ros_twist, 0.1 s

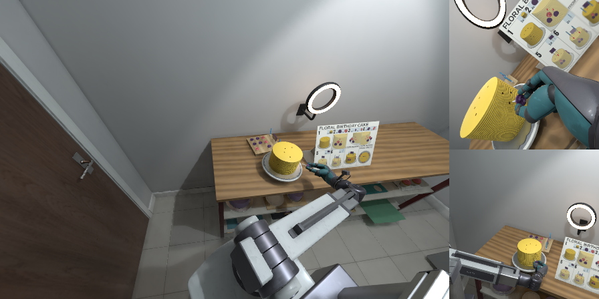R 267 -546 981, 86 48 -20, 43 -87 -25, 19, tips 15 28 122, 24 62 123, 6 63 122, -8 28 64, -17 31 56. Base. Camera 24 131 1655, 62 -33 -71, -47 -88 0

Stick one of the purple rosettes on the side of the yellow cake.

twist: {linear: {x: 0.006, y: 0.002, z: -0.006}, angular: {x: 0.06, y: -0.09, z: 0.04}}
gripper: {position: 0.005}
thumb: {thumb_x: 0.000, thumb_y: 0.000, thumb_z: 0.000}
index: {index_x: 0.000, index_y: 0.000, index_z: 0.000}
middle: {middle_x: 0.000, middle_y: 0.000, middle_z: 0.000}
ring: {ring_x: 0.000, ring_y: 0.000, ring_z: 0.000}
little: {little_x: 0.000, little_y: 0.000, little_z: 0.000}
cmd_vel: {linear: {x: 0.000, y: 0.000}, angular: {z: 0.00}}
